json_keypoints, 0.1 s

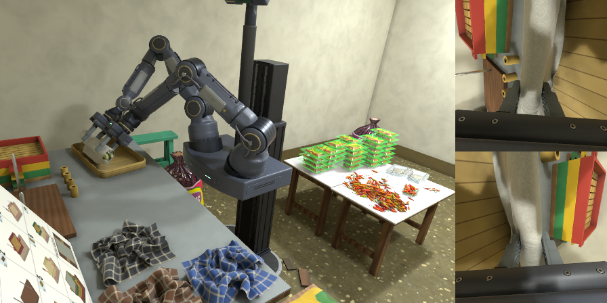R 524 -374 850, 76 8 -65, 64 7 76, 31. L 509 -232 851, 76 8 -64, -64 -7 -77, 32. Base. Camera 837 997 1390, -57 -72 -39, -80 59 7
{"right": {"points": [433.2, -383.5, 927.9, 508.0, -375.4, 831.1, 540.5, -372.0, 869.7]}, "left": {"points": [417.6, -241.8, 928.6, 492.4, -234.2, 831.6, 525.4, -230.7, 871.1]}, "base": [0.0, 0.0, 0.000]}

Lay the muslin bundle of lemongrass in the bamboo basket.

{"right": {"points": [422.1, -383.9, 922.0, 497.5, -375.6, 826.0, 528.4, -372.3, 862.5]}, "left": {"points": [405.9, -243.3, 921.9, 481.4, -235.7, 825.8, 513.0, -232.3, 863.5]}, "base": [0.1, 0.0, 0.000]}
